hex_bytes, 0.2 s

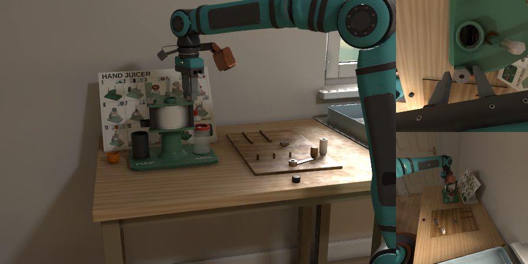R -33 280 1342, 0 100 0, -47 0 88, 40. Camera 505, -1 29 96, 100 3 0

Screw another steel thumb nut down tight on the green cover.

8077F77F98087FE2C0A36
